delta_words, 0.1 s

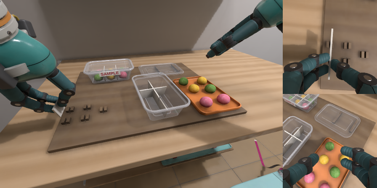R 197 89 319, -47 78 42, 65 -1 76, 37, tips 0 -27 146, 12 26 147, -12 26 147. L -179 160 191, -8 94 33, 97 0 23, 0, tips 0 8 145, 12 -7 146, -12 -8 147. Base. Head -14 36. Camera 232, 0 59 81, 100 0 0

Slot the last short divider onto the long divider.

R right 0 open 1t500500500i500501500m500501500 L right 5 up 28 away 2 cw 2t500492496i500507497m500506498 B500500500 E500499
